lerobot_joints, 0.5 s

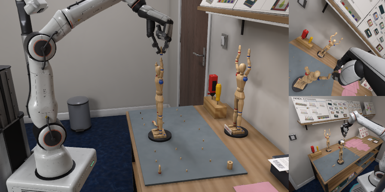R joints -40 -4 71 -53 96 -5, 501 258 466, 7 -12 -99, 98 18 5, 0, tips 22 55 176, 23 79 177, 9 64 89, -14 61 80, -31 59 72. Torso joints 383. Camera 626 -925 697, -16 92 -35, 99 16 -3
{"j1.pos": -39.6, "j2.pos": -3.5, "j3.pos": 71.0, "j4.pos": -53.1, "j5.pos": 95.5, "j6.pos": -4.7, "grip.pos": 0, "thumb_x.pos": 21.5, "thumb_y.pos": 54.5, "thumb_z.pos": 176.1, "index_x.pos": 23.3, "index_y.pos": 78.6, "index_z.pos": 177.4, "middle_x.pos": 9.3, "middle_y.pos": 64.3, "middle_z.pos": 89.4, "ring_x.pos": -14.3, "ring_y.pos": 61.4, "ring_z.pos": 79.5, "little_x.pos": -31.1, "little_y.pos": 59.2, "little_z.pos": 72.2, "t1.pos": 382.6}

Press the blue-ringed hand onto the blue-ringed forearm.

{"j1.pos": -39.9, "j2.pos": -4.1, "j3.pos": 72.3, "j4.pos": -53.4, "j5.pos": 94.6, "j6.pos": -3.5, "grip.pos": 0, "thumb_x.pos": 22.4, "thumb_y.pos": 60.3, "thumb_z.pos": 174.3, "index_x.pos": 24.0, "index_y.pos": 73.6, "index_z.pos": 176.1, "middle_x.pos": 9.3, "middle_y.pos": 64.4, "middle_z.pos": 89.3, "ring_x.pos": -14.5, "ring_y.pos": 61.8, "ring_z.pos": 79.1, "little_x.pos": -30.3, "little_y.pos": 58.9, "little_z.pos": 72.2, "t1.pos": 382.6}
